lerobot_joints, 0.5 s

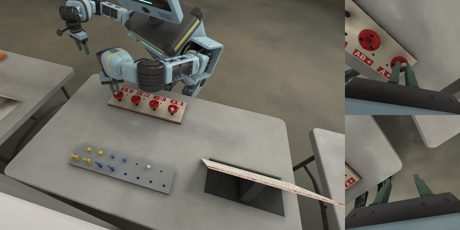R joints 131 80 -84 123 -81 101 -145, 400 -390 184, 0 -1 -100, 16 -99 1, 59. L joints 139 8 -104 104 -78 76 -28, 422 -28 115, 1 1 -100, 86 -51 1, 14. Torso joints 319. Base. Camera 697 654 788, -46 -41 -79, -72 70 6
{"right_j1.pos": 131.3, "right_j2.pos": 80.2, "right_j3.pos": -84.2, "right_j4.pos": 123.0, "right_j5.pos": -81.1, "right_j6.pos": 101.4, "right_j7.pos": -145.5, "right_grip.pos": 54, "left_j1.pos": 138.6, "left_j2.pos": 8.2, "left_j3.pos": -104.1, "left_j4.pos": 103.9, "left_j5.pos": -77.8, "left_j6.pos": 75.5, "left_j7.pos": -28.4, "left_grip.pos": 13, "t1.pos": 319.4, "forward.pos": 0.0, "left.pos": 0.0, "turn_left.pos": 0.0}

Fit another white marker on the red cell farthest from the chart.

{"right_j1.pos": 131.3, "right_j2.pos": 80.2, "right_j3.pos": -84.2, "right_j4.pos": 123.0, "right_j5.pos": -81.1, "right_j6.pos": 101.4, "right_j7.pos": -145.5, "right_grip.pos": 54, "left_j1.pos": 137.5, "left_j2.pos": 7.9, "left_j3.pos": -105.1, "left_j4.pos": 103.9, "left_j5.pos": -79.2, "left_j6.pos": 74.8, "left_j7.pos": -28.7, "left_grip.pos": 0, "t1.pos": 319.4, "forward.pos": -0.1, "left.pos": 0.1, "turn_left.pos": 0.0}
